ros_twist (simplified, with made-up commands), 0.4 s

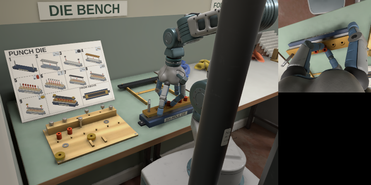R 407 -46 68, 0 0 -100, 77 63 0, 10, tips 0 -14 157, 97 0 156, 0 15 157, -98 0 156. Base. Camera -296 411 514, 81 -37 -44, -40 -92 4

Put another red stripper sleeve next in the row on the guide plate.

twist: {linear: {x: 0.000, y: 0.000, z: 0.008}, angular: {x: 0.00, y: 0.00, z: 0.19}}
gripper: {position: 0.017}
thumb: {thumb_x: 0.000, thumb_y: -0.026, thumb_z: 0.008}
index: {index_x: 0.000, index_y: 0.000, index_z: 0.000}
middle: {middle_x: 0.000, middle_y: 0.036, middle_z: 0.013}
ring: {ring_x: 0.000, ring_y: 0.000, ring_z: 0.000}
cmd_vel: {linear: {x: 0.000, y: 0.000}, angular: {z: 0.000}}
